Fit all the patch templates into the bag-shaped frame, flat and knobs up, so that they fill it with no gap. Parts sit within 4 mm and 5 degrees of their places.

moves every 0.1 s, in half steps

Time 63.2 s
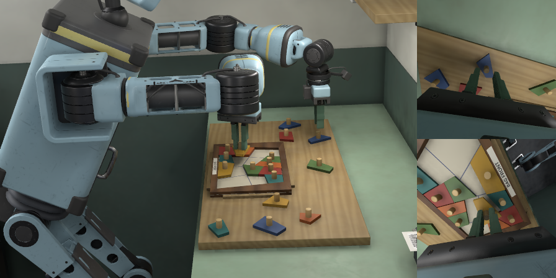C521 R511681694500600500408500540013e509616618 L570683730500600500501500400030e501616766

R500520502
R502510500
R500504500
hold
hold
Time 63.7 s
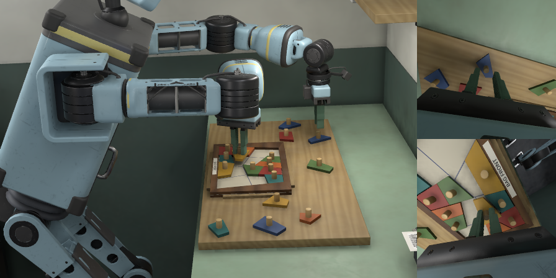C521 R511684694500600500409500541013e509618618 L570683730500600500501500400030e501616766

hold
R500504498 L500508500
R500508498 L500516500
R500512500 L500528498
R500514500 L500536498
R498514502 L500534500
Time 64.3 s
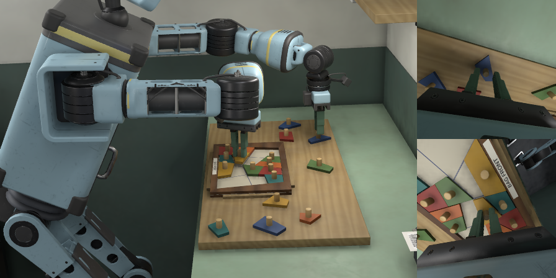C521 R511687694500600500409500541013e509619618 L570689730500600500501500400030e501620765

R496512502 L500526502
L500514500
R498502502500500500510 L500506498500500500482
R500502500500498500508
L500500500
